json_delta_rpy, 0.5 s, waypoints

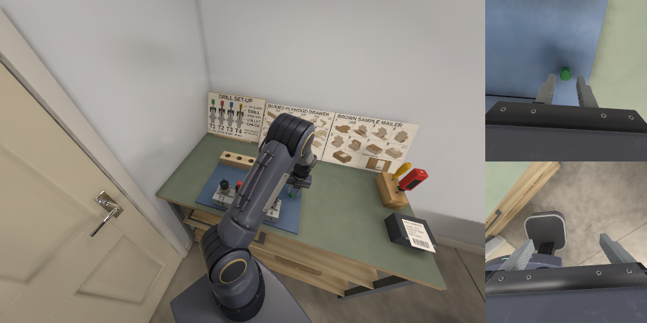R 391 -279 1196, 0 0 -100, 0 -100 0, 110. L 508 294 912, 0 0 -100, 58 -81 0, 35. Base. Head 54 45. Camera 21 65 1597, 42 57 -71, 80 -59 0

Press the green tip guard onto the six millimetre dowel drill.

{"right": {"position": {"x": 0.0, "y": 0.1, "z": 0.0}, "rotation": {"roll": 0.0, "pitch": -0.1, "yaw": 0.0}}, "left": {"position": {"x": -0.3, "y": 0.4, "z": -29.6}, "rotation": {"roll": 0.0, "pitch": 0.0, "yaw": 0.1}, "grip": 0.00}, "head": {"pan": -0.1, "tilt": 0.0}}
